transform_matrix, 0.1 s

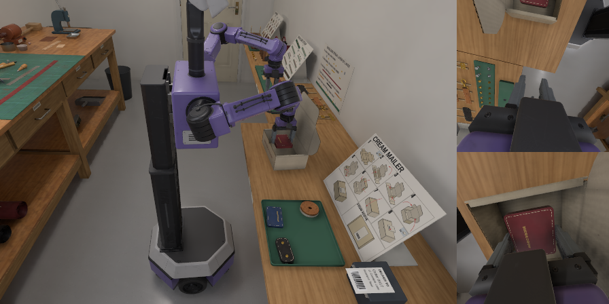R 473 63 68, -1 0 -100, 100 4 -1, 84. L 440 280 247, 0 0 -100, -100 0 0, 31. Base. Camera 44 -1055 841, 11 79 -60, 99 -11 5
right matrix: -0.035 0.999 -0.008 0.473 0.999 0.035 0.000 0.063 0.000 -0.008 -1.000 0.068; gripper: 0.084
left matrix: 0.001 -1.000 0.002 0.440 -1.000 -0.001 0.000 0.280 0.000 -0.002 -1.000 0.247; gripper: 0.031
base: 0.000 0.000 0.000

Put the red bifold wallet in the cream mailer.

right matrix: -0.034 0.999 0.002 0.474 0.999 0.034 0.006 0.073 0.006 0.002 -1.000 0.026; gripper: 0.074
left matrix: 0.001 -1.000 0.002 0.440 -1.000 -0.001 0.000 0.279 0.000 -0.002 -1.000 0.247
